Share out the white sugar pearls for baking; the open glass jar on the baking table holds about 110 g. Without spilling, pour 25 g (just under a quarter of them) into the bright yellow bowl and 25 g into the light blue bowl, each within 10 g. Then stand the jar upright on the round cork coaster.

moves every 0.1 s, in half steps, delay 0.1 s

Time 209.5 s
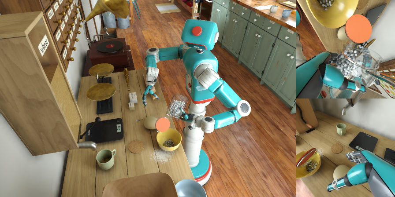C539 R495672456545572447411530467063t510492581i514569582m503570583r492570580l481569568e501641535 L527669434430451552529414457064t513509581i513427580m502429583r492430581l482438571e605669433

R524542470509466499500
R523540473509466499500
R521538474509468499500
R521534477507470500500
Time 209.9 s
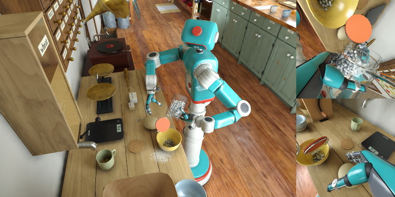C539 R499681450557575465422535448063t510492581i514569582m503570583r492570580l481569568e501644527 L527669434430451552529414457064t513509581i513427580m502429583r492430581l482438571e605669433

R517530479507474500500
R515526483507478500500
R513522487504482500500
R511516491503486501500
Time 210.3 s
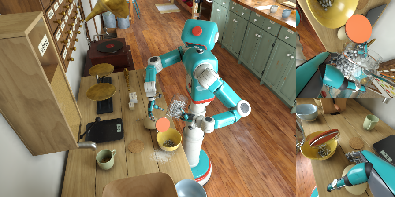C539 R503687445562576480433538436063t510492581i514569582m503570583r492570580l481569568e503648518 L527669434430451552529414457064t513509581i513427580m502429583r492430581l482438571e605669433

R510512493503488501500
hold
hold
hold
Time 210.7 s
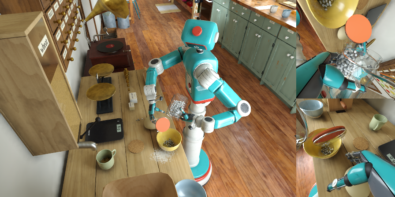C539 R504689444563576486437539433063t510492581i514569582m503570583r492570580l481569568e504649514 L527669434431451552529414457064t513509581i513427580m502429583r492430581l482438571e605669433

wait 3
R500500504
hold
R502498503
hold
hold
L488496482502500499500
